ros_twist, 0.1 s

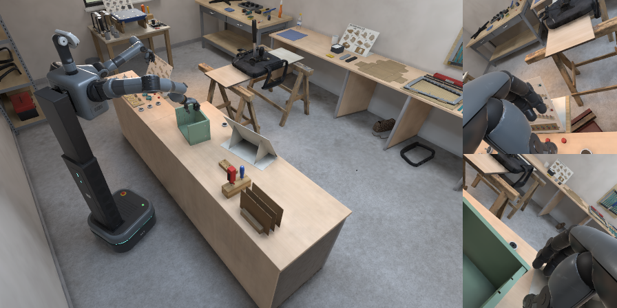R 561 -418 328, 12 -2 -99, 96 -26 12, 36, tips 17 21 124, 26 73 125, 6 73 124, -15 73 121. L 806 181 449, 0 -2 -100, -99 -14 0, 41, tips 17 -18 123, 26 -75 125, 6 -75 125, -15 -75 121. Base. Camera -759 -1551 1466, 63 38 -67, 52 -85 1

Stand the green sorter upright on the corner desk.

right_twist: {linear: {x: -0.009, y: -0.013, z: 0.000}, angular: {x: 0.00, y: 0.00, z: 0.00}}
right_gripper: {position: 0.036}
right_thumb: {thumb_x: 0.000, thumb_y: 0.000, thumb_z: 0.000}
right_index: {index_x: 0.000, index_y: 0.000, index_z: 0.000}
right_middle: {middle_x: 0.000, middle_y: 0.000, middle_z: 0.000}
right_ring: {ring_x: 0.000, ring_y: 0.000, ring_z: 0.000}
left_twist: {linear: {x: 0.008, y: -0.016, z: 0.002}, angular: {x: 0.00, y: 0.00, z: 0.00}}
left_gripper: {position: 0.041}
left_thumb: {thumb_x: 0.000, thumb_y: 0.000, thumb_z: 0.000}
left_index: {index_x: 0.000, index_y: 0.000, index_z: 0.000}
left_middle: {middle_x: 0.000, middle_y: 0.000, middle_z: 0.000}
left_ring: {ring_x: 0.000, ring_y: 0.000, ring_z: 0.000}
cmd_vel: {linear: {x: -0.003, y: 0.000}, angular: {z: -0.36}}
